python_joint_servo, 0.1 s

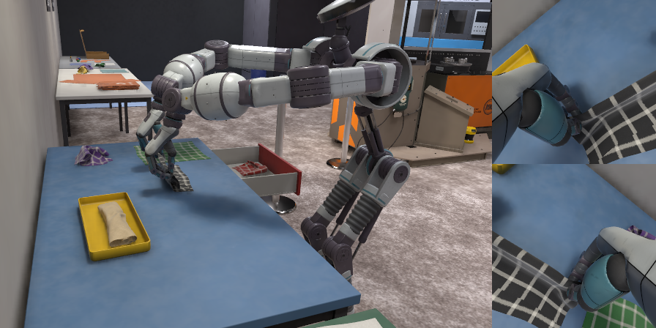R joints 119 34 -105 85 79 -66 54, 822 -124 924, -33 -1 -94, 94 1 -33, 0, tips 21 51 151, 28 69 154, 5 64 152. L joints 118 31 -104 83 79 -68 56, 826 96 921, -34 1 -94, -94 0 34, 0, tips 24 -54 151, 31 -72 154, 6 -67 153. Torso joints 451. Base. Camera 1093 1460 1433, -36 -88 -33, -93 36 4
right.servo_j([2.086, 0.595, -1.839, 1.487, 1.378, -1.159, 0.949])
right.gripper.move(0.000)
right.move_thumb(0.021, 0.051, 0.151)
right.move_index(0.028, 0.069, 0.154)
right.move_middle(0.005, 0.064, 0.152)
left.servo_j([2.061, 0.546, -1.809, 1.455, 1.371, -1.186, 0.973])
left.gripper.move(0.000)
left.move_thumb(0.024, -0.054, 0.151)
left.move_index(0.031, -0.072, 0.154)
left.move_middle(0.006, -0.067, 0.153)
torso.move(0.451)
base.move(0.000, 0.000, 0.000)

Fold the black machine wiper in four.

right.servo_j([2.067, 0.571, -1.831, 1.428, 1.417, -1.173, 0.902])
right.move_thumb(0.025, 0.077, 0.140)
right.move_index(0.029, 0.049, 0.146)
right.move_middle(0.006, 0.058, 0.149)
left.servo_j([2.046, 0.525, -1.802, 1.402, 1.403, -1.199, 0.931])
left.move_thumb(0.025, -0.077, 0.140)
left.move_index(0.029, -0.052, 0.146)
left.move_middle(0.006, -0.062, 0.150)
